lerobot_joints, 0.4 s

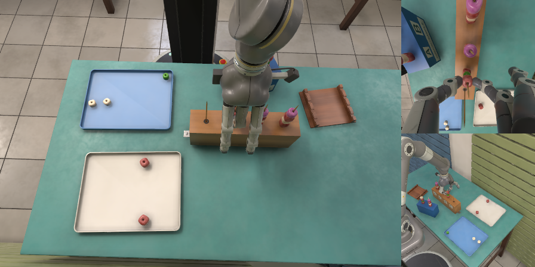R joints -34 29 -8 113 -5 42 2, 512 228 973, 4 1 -100, 98 17 4, 18, tips 0 -23 175, 30 96 176, 0 18 177, -30 94 177. Torso joints 828. Base. Camera 797 184 1512, -36 -5 -93, -17 98 1
{"j1.pos": -34.3, "j2.pos": 28.9, "j3.pos": -8.5, "j4.pos": 113.2, "j5.pos": -5.2, "j6.pos": 41.9, "j7.pos": 1.9, "grip.pos": 12, "thumb_x.pos": 0.0, "thumb_y.pos": -23.3, "thumb_z.pos": 175.1, "index_x.pos": 30.3, "index_y.pos": 96.4, "index_z.pos": 175.9, "middle_x.pos": 0.0, "middle_y.pos": 18.0, "middle_z.pos": 177.2, "ring_x.pos": -30.3, "ring_y.pos": 94.1, "ring_z.pos": 176.6, "t1.pos": 827.8, "forward.pos": 0.0, "left.pos": 0.0, "turn_left.pos": 0.0}

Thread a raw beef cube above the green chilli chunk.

{"j1.pos": -34.2, "j2.pos": 29.7, "j3.pos": -8.2, "j4.pos": 113.5, "j5.pos": -4.6, "j6.pos": 40.3, "j7.pos": 2.1, "grip.pos": 16, "thumb_x.pos": 0.0, "thumb_y.pos": -27.1, "thumb_z.pos": 175.2, "index_x.pos": 30.3, "index_y.pos": 95.8, "index_z.pos": 176.0, "middle_x.pos": 0.0, "middle_y.pos": 22.3, "middle_z.pos": 177.5, "ring_x.pos": -30.3, "ring_y.pos": 94.0, "ring_z.pos": 176.6, "t1.pos": 827.8, "forward.pos": 0.1, "left.pos": 0.1, "turn_left.pos": 0.0}
